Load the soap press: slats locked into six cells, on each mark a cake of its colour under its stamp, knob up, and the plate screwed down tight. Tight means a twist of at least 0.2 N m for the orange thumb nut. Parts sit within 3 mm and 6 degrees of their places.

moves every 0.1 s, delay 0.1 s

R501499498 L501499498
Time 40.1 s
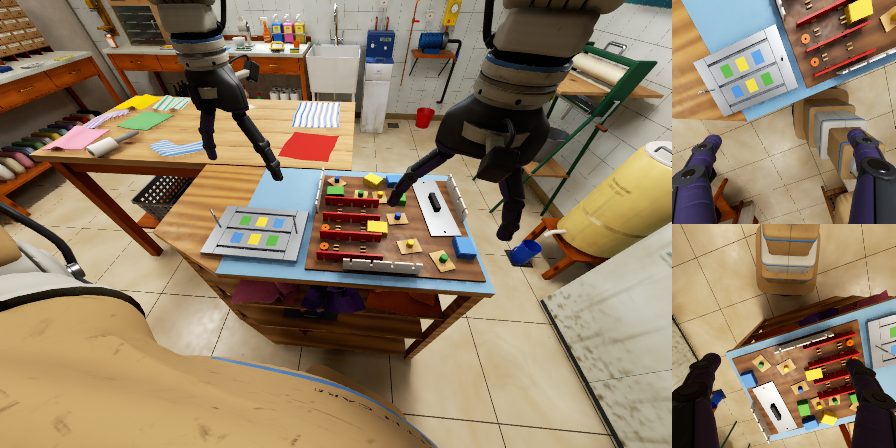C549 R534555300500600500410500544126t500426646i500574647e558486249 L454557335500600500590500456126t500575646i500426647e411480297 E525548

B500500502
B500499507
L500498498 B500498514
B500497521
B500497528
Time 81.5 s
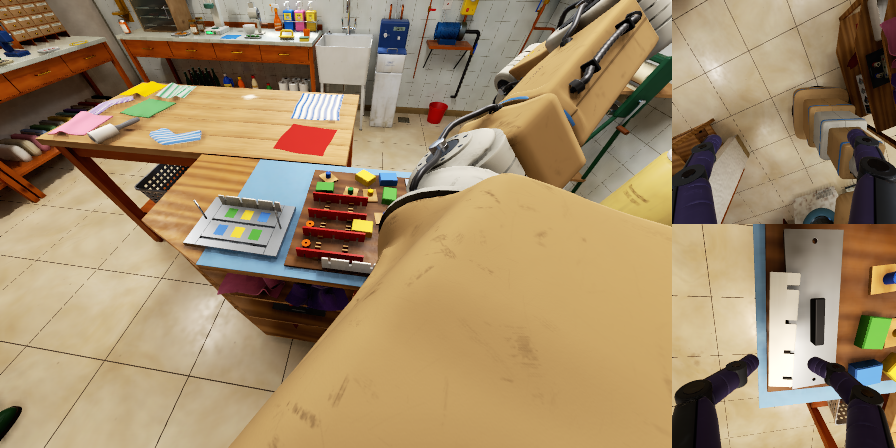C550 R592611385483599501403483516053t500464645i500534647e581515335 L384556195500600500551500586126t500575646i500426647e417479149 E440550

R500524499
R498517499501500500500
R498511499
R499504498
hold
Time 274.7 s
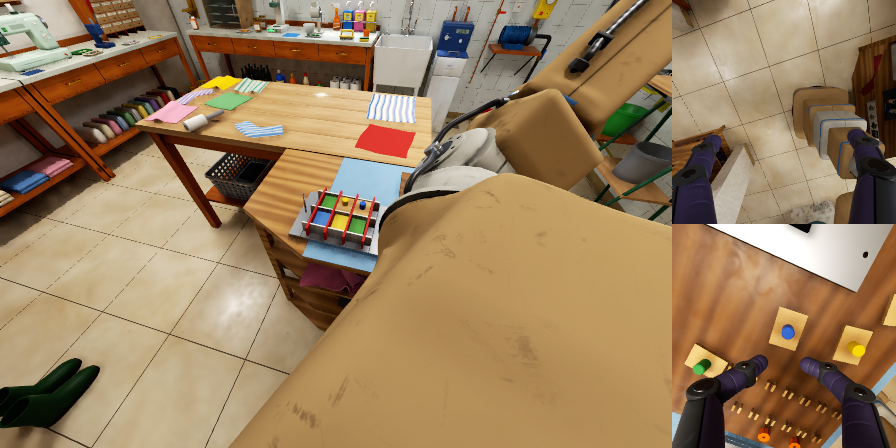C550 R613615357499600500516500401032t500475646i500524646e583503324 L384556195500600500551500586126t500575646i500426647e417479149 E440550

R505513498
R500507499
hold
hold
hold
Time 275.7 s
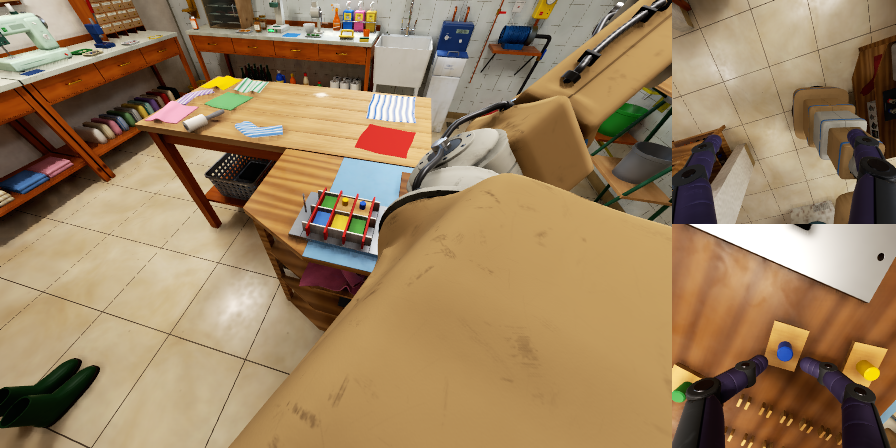C550 R615626357500600500515500401032t500475646i500524646e586512327 L384556195500600500551500586126t500575646i500426647e417479149 E440550

R500513498
R500506498
hold
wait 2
Rt500504500i500496500
hold
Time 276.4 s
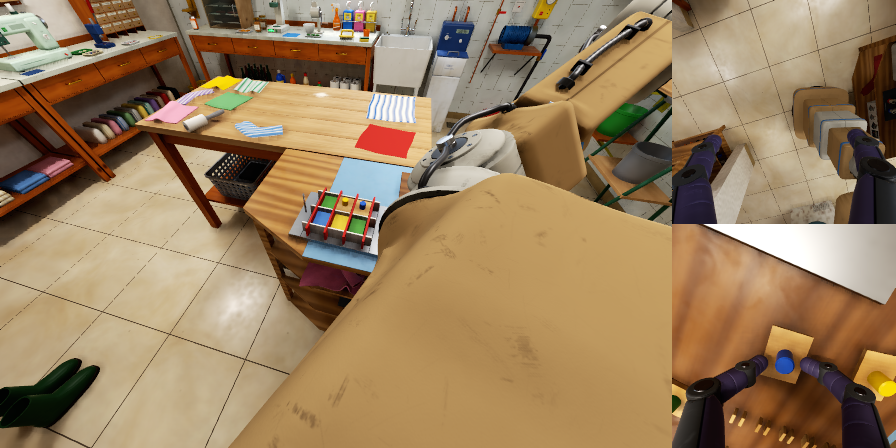C550 R615631357500600500515500401032t500475646i500524646e587517328 L384556195500600500551500586126t500575646i500426647e417479149 E440550

hold
Rt500504500i500496500
Rt500504501i500496501
hold
Rt500504500i500496500
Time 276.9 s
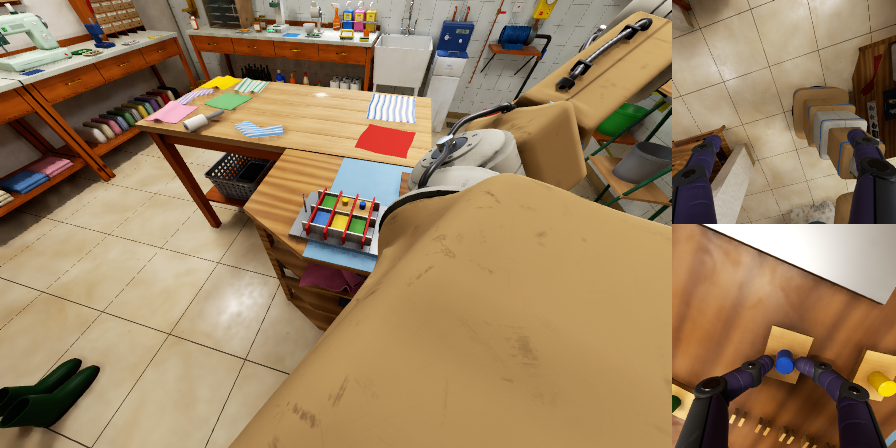C550 R615631357500600500515500401020t500482646i500519647e587517328 L384556195500600500551500586126t500575646i500426647e417479149 E440550

Rt500506500i500494500
Rt500503500i500499500
Rt500506497i500490496
Rt500512494i500480491
Rt500517491i500473486
R500495499i500475488
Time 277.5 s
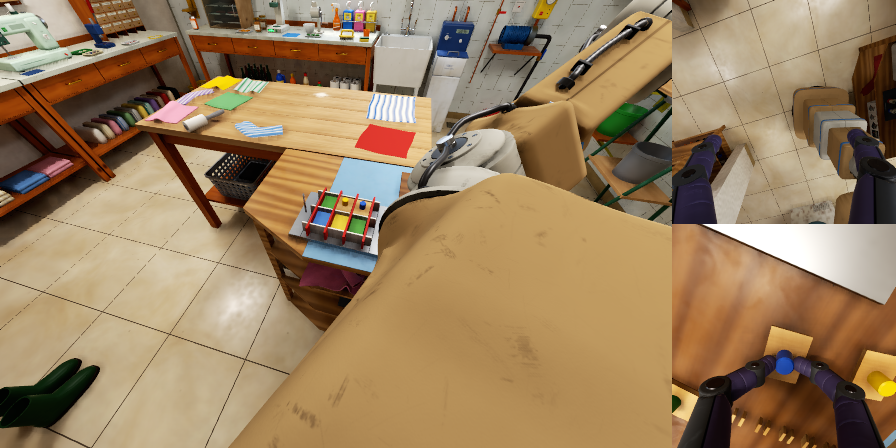C550 R615631357500600500515500401014t500485646i500516646e587517328 L384556195500600500551500586126t500575646i500426647e417479149 E440550

R500489499i500475488
R499479499t500516493
R497468499500499500500
R494460499500498500500
R489457498500496501500
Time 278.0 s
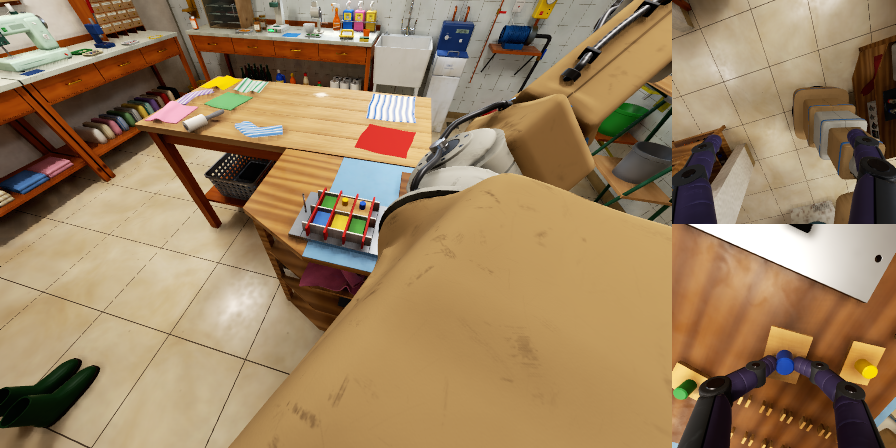C550 R614621357501600500516500401013t500486645i500516646e586511326 L384556195500600500551500586126t500575646i500426647e417479149 E440550

R480459499500494501500
R468462500500490501500
R458473500500487501500e481471493
R449485501500484501500e482478496
R445495502500483501500
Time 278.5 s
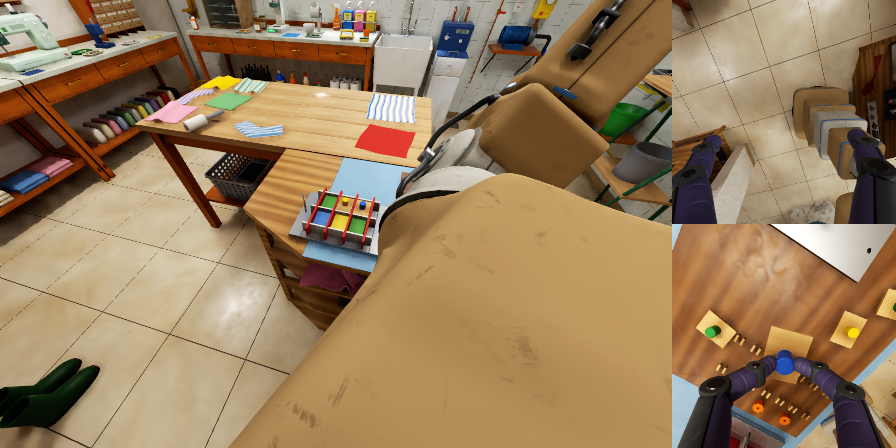C550 R599604357501600501532501405013t500486645i500516646e577493322 L384556195500600500551500586126t500575646i500426647e417479149 E440550

R445498503500483501500
R445499504500483501500
R446499505500483501500
R446499506500482501500
R444498507500482501500
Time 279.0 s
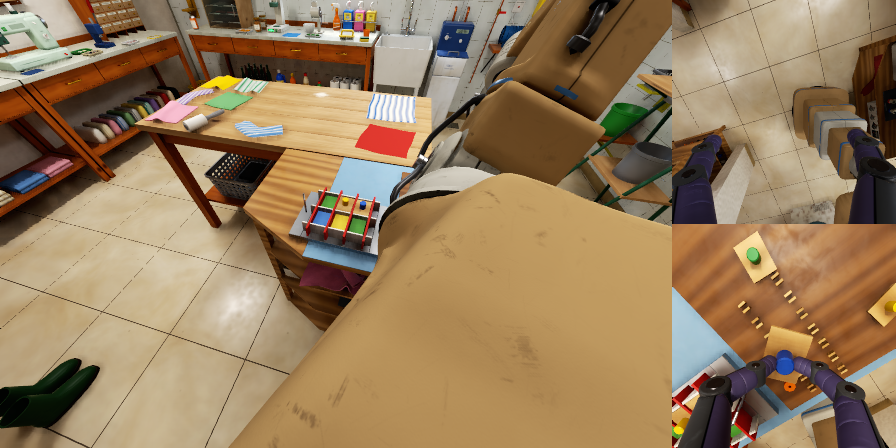C550 R571603360500600501560500420013t500486645i500516646e567487325 L384556195500600500551500586126t500575646i500426647e417479149 E440550

R445498507500483501500
R445498506500483501500
R446499504500483501500e485504516
R446499502500484501500e489508516
R445499502500484501500e490512518
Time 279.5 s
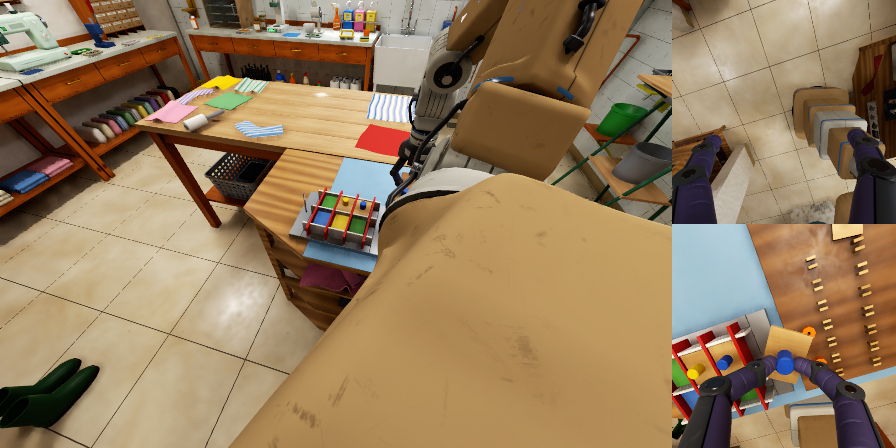C550 R542604364500600500582500442013t500486645i500516646e558486333 L385556195500600500551500586126t500575646i500426647e418479149 E440550

R445498501500484500500e487514520
R445498500500484500500e478511520
R444498498500483501500e469507518
R444499495500483501500e463504515
R445499492501483501500e463506514
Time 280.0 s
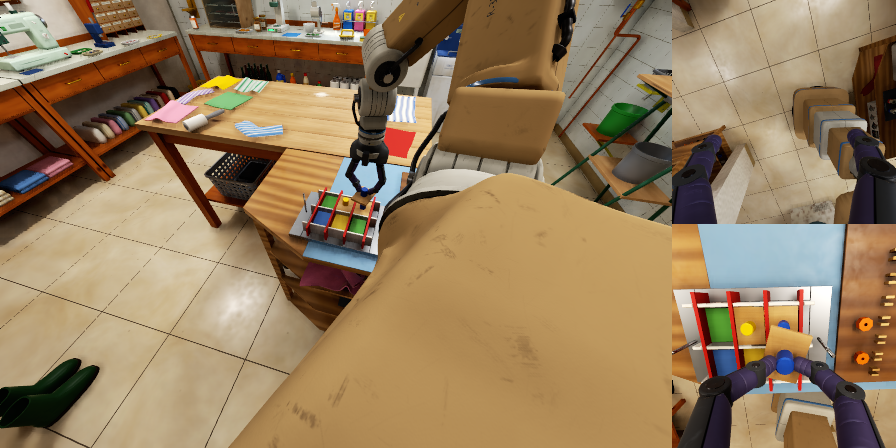C550 R514603365500600500595500468013t500486645i500516646e548491342 L385556195500600500551500586126t500575646i500426647e418479149 E440550

R447502491501483501500e464510514
R451508491500484502500e466515514
R460516492500487501500e469520515
R473523494500491501500e471521513
R484524496500495501500
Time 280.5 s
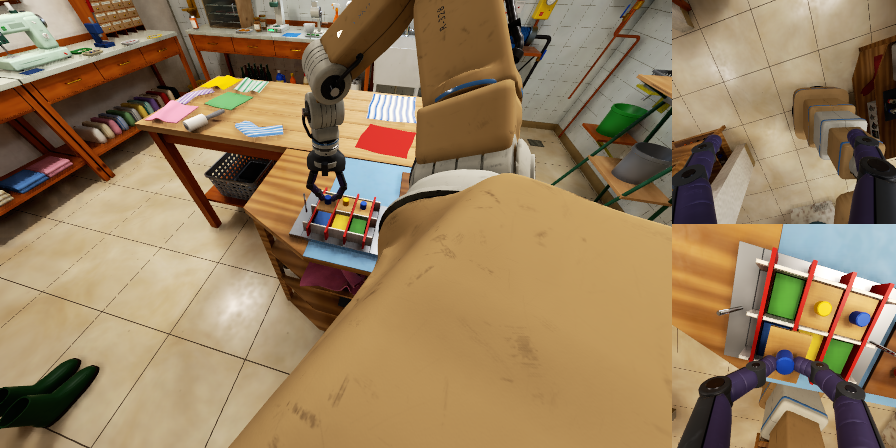C550 R489609361500600500600500494013t500486645i500516646e529497350 L385556195500600500551500586126t500575646i500426647e418479149 E440550

R493519498
R499511499
R501505499
hold
hold
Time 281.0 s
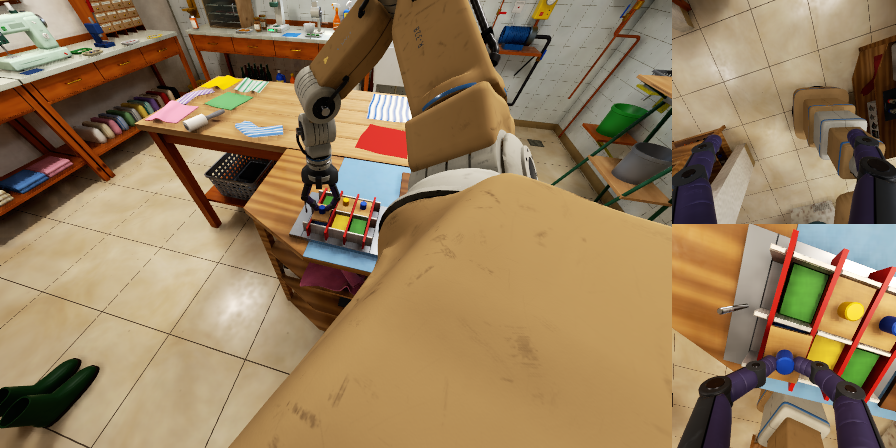C550 R486617361499600500600501497013t500486645i500516646e523504353 L385556195500600500551500586126t500575646i500426647e418479149 E440550

hold
R501499499
R500502499500502499500
R500504499499503499500
R500504499499503499500
R500504499
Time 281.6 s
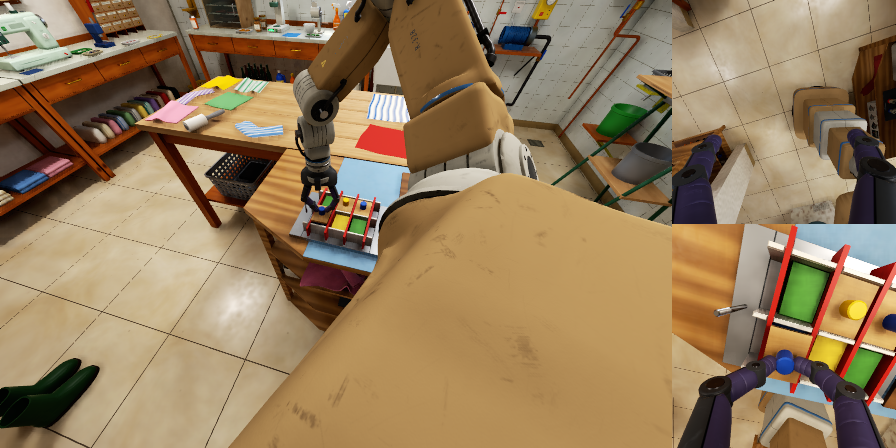C550 R486618361500600499600500494013t500486645i500516646e521504353 L385556195500600500551500586126t500575646i500426647e418479149 E440550

R501504499
R501504499
R501504499
R501504499
R501503499
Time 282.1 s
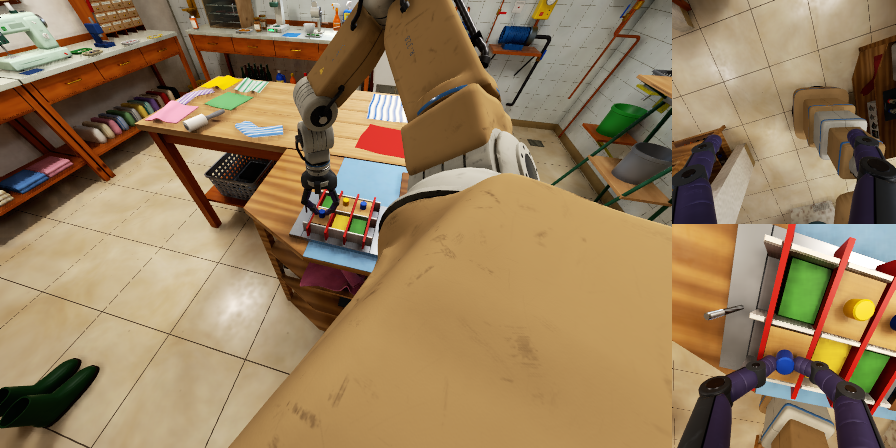C550 R486621361501600499600499493013t500486645i500516646e520506354 L385556195500600500551500586126t500575646i500426647e418479149 E440550

R500502499
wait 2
Rt500514494i500477490
Rt500507497i500489496
Rt500499500i500501500
Rt500497500i500502500
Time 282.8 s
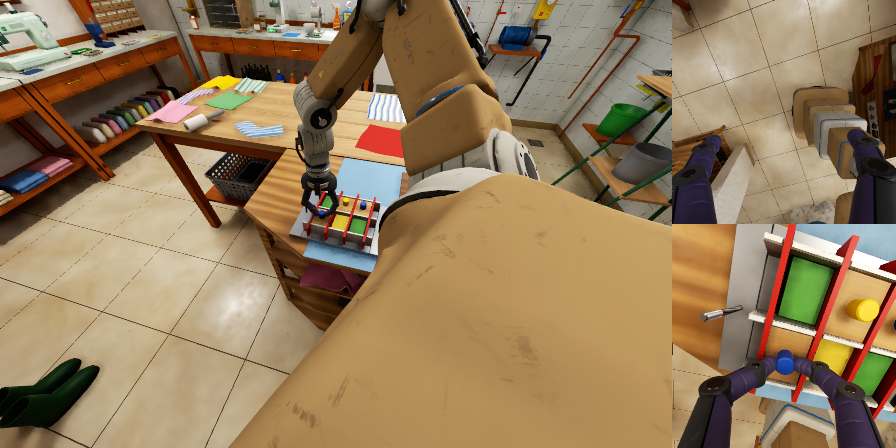C550 R486622361501600499600499493014t500485645i500516646e519507354 L385556195500600500551500586126t500575646i500426647e418479149 E440550

Rt500496500i500504500
Rt500492500i500507500
R501499499t500493500
Ri500504500
hold
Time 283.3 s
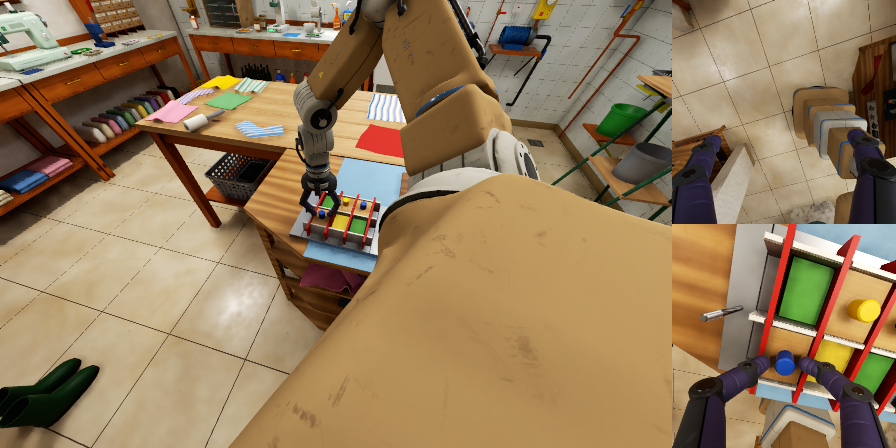C550 R486622361501600499600499493030t500477646i500523646e519508354 L385556195500600500551500586126t500575646i500426647e418479149 E440550

R501494499
R501488499
R505479500
R511471502
R526475506500501500500
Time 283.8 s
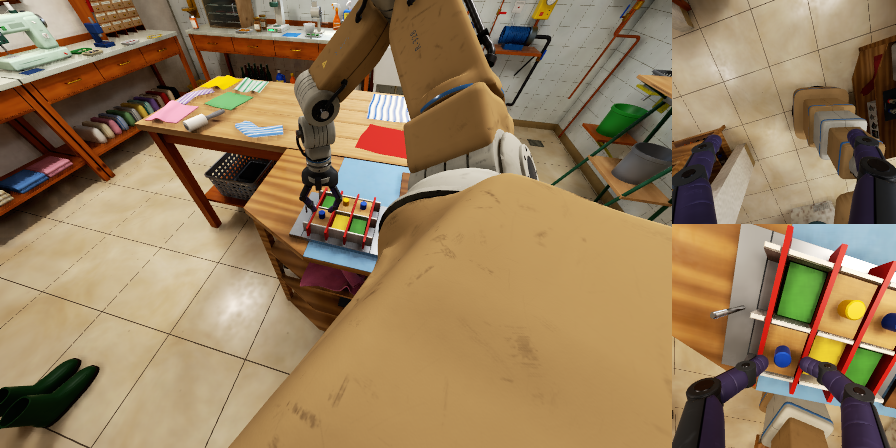C550 R487617361500600499600499493031t500476645i500524646e522505353 L385556195500600500551500586126t500575646i500426647e418479149 E440550

R542486511
R552495513500501499500
R554499514500501499500
R554500514501502499500
R554499513e533497489
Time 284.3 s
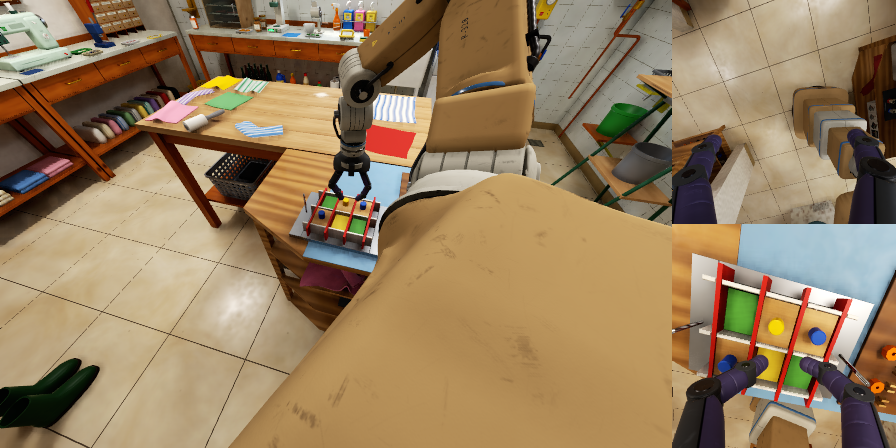C550 R509612367500600499600500492032t500476645i500524646e543502351 L385556195500600500551500586126t500575646i500426647e418479149 E440550

R555498513501501500500e526495487
R555498514500501500500
R554498513500502499500
R555498514
R554498514501501499500
